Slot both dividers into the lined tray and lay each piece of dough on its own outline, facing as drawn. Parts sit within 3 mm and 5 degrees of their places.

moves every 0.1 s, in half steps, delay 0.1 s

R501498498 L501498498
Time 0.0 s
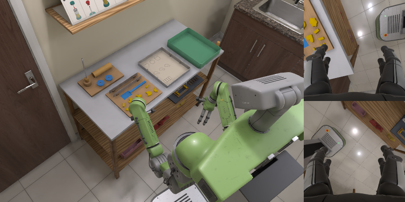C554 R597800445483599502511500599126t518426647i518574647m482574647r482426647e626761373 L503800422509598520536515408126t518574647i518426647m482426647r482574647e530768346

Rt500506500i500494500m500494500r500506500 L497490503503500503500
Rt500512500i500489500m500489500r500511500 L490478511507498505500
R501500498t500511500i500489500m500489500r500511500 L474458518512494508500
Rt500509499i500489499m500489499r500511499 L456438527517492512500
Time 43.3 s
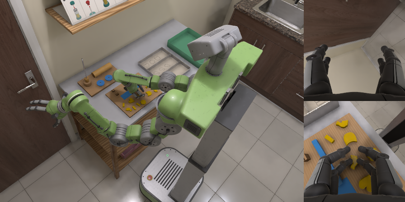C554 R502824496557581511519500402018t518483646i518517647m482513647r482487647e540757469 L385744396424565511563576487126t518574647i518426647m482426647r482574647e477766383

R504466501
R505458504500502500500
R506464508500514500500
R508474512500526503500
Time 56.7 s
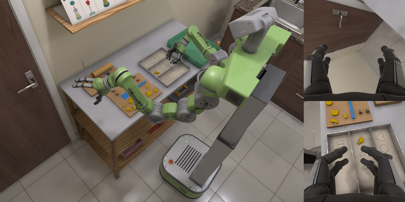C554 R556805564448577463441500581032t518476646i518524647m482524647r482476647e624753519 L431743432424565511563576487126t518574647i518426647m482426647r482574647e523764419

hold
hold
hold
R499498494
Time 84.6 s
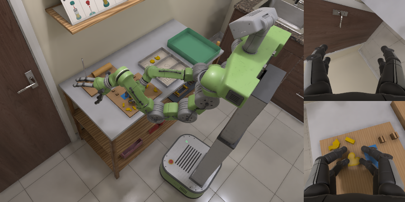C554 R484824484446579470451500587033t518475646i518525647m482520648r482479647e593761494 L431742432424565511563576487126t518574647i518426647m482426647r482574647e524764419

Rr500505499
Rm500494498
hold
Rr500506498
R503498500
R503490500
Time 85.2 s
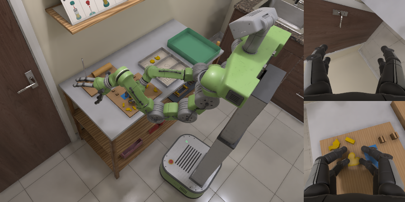C554 R484824484446579470451500587033t518475646i518525647m482520647r482479647e593761494 L431742432424565511563576487126t518574647i518426647m482426647r482574647e524764419

R503480500
R503466503
R505456509500502500500
R512450536500508500500
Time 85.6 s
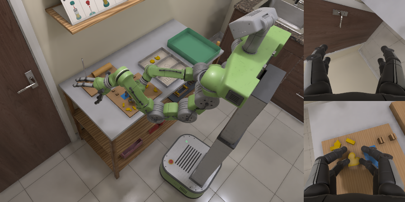C554 R484820484446579470451500587033t518475646i518525647m482520647r482480647e594760494 L431742433424565511563576487126t518574647i518426647m482426647r482574647e524764419

R521456563500516497500
R528472587501520496500
R532490600503522497500
R532500606503522497500
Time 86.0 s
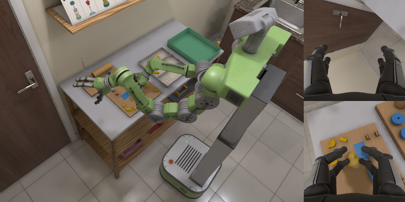C554 R487812496445580475459500591033t518475646i518525647m482519647r482480647e598758497 L431742432424565511563576487126t518574647i518426647m482426647r482574647e524764419

R532504606501522496500
R531502605500522497500
R534504605503522497500
R534502605503522497500
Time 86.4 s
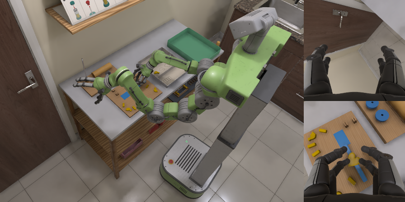C554 R493813518444581484474501597033t518475646i518525647m482519647r482480647e602758502 L431742433424565511563576487126t518574647i518426647m482426647r482574647e524764419

R534502605503522497500
R532504606500522497500
R531504605500522497500
R530502596503522497500
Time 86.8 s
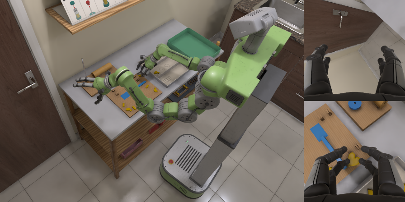C554 R500814540444582494489500599033t518475646i518525647m482519647r482480647e603758508 L431742432424565511563576487126t518574647i518426647m482426647r482574647e524764419

R528502587503520497500
R523502573501516498500
R519500562501512498500
R516500547501510498500
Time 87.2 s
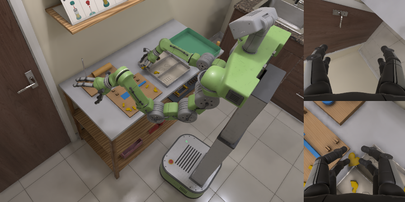C554 R505815559445583501503500600033t518475646i518525647m482519647r482480647e603757514 L431742433424565511563576487126t518574647i518426647m482426647r482574647e524764419

R512500533501508498500
R507498516
hold
R503498500
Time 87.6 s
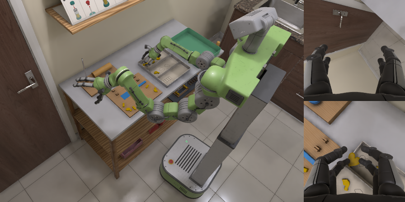C554 R507815567446584505508500600033t518475646i518525647m482519647r482480647e603756517 L431742433424565511563576487126t518574647i518426647m482426647r482574647e524764419

hold
R503500503
R506508512
R511516524
R514524534500502500500
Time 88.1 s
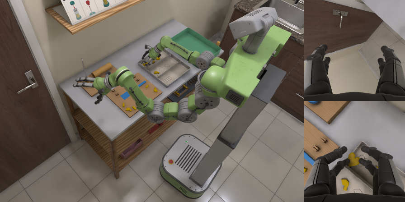C554 R508815568446584505508500600033t518475646i518525647m482519647r482480647e602756517 L431742432424565511563576487126t518574647i518426647m482426647r482574647e524764419

R514530537
R512534530
R508534519
R505528509
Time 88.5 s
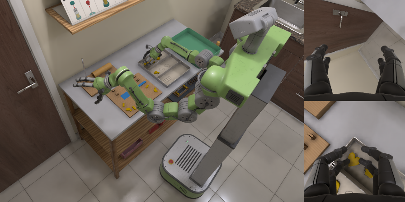C554 R510822575446584505509500600033t518475646i518525647m482519647r482480647e601757521 L431742433424565511563576487126t518574647i518426647m482426647r482574647e524764419

R503518503
R504510498
hold
hold
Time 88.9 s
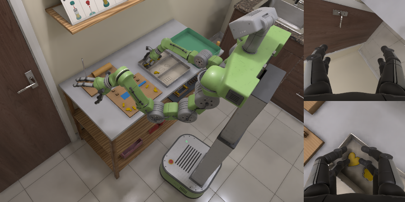C554 R510826576446584505509500600033t518475646i518525647m482519647r482480647e601758522 L431742433424565511563576487126t518574647i518426647m482426647r482574647e524764419

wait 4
Rm500502500r500497500
Rm500502499
Rr500498499
Rm500503500r500497500
Rm500505501r500497500
Rm500505501r500497501
hold
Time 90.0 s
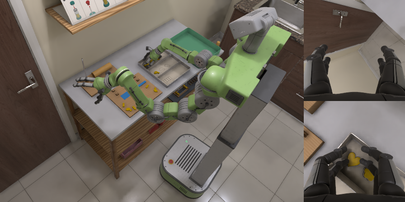C554 R510827576446584505509500600033t518475646i518525647m482522646r482477646e601758522 L431742433424565511563576487126t518574647i518426647m482426647r482574647e524764419

Rr500498500
hold
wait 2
R501480498t500502500i500497500m500496500r500503500
R501460496t500505500i500495500m500494500r500505500
